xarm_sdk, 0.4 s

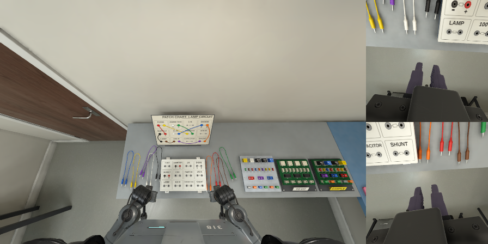R 72 -191 182, -17 -3 -98, 14 -99 0, 19. L 72 191 182, -17 3 -98, -14 -99 -1, 19. Base. Head 0 69. Camera 216 0 1016, 36 0 -93, 0 -100 0
right.set_servo_cartesian([71.9, -190.5, 182.4, 179.9, 10.0, 8.2])
right.set_gripper_position(171)
left.set_servo_cartesian([71.8, 190.9, 181.9, -179.7, 10.0, -7.9])
left.set_gripper_position(175)
base.move(0.0, 0.0, 0.0)
head.move(-0.1, 68.8)

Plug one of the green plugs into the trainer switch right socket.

right.set_servo_cartesian([103.2, -227.8, 161.4, 179.8, 15.2, 9.8])
left.set_servo_cartesian([71.9, 190.9, 181.7, -179.7, 10.0, -7.9])
